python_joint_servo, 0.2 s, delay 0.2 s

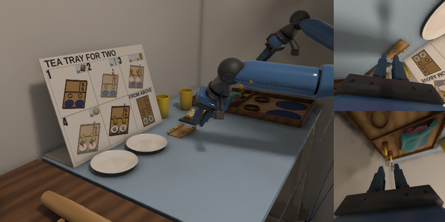R joints 4 -15 131 0 -77 0, 467 -241 201, 64 -5 -77, 7 100 0, 26. L joints 21 -17 111 21 -66 -81, 433 278 66, 55 -13 -83, 71 59 38, 18. Torso joints 742. Base. Camera -87 1016 411, 63 -70 -33, -74 -67 0
right.servo_j([0.062, -0.255, 2.286, -0.007, -1.338, 0.004])
right.gripper.move(0.026)
left.servo_j([0.374, -0.300, 1.931, 0.359, -1.144, -1.413])
left.gripper.move(0.018)
torso.move(0.742)
base.move(0.000, 0.000, 0.000)

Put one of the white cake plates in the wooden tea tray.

right.servo_j([0.064, -0.255, 2.284, -0.003, -1.332, 0.004])
left.servo_j([0.581, -0.249, 1.872, 0.518, -1.229, -1.137])
